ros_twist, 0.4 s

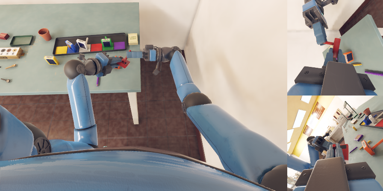R 579 152 179, -23 97 9, 73 23 -64, 9. L 540 204 162, 70 -44 -56, -41 39 -83, 17. Camera 93 9 733, 45 7 -89, 15 -99 0

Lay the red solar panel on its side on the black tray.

right_twist: {linear: {x: 0.007, y: -0.002, z: 0.008}, angular: {x: 0.01, y: 0.02, z: -0.02}}
right_gripper: {position: 0.000}
left_twist: {linear: {x: -0.010, y: 0.005, z: -0.008}, angular: {x: 0.03, y: 0.03, z: -0.02}}
left_gripper: {position: 0.009}
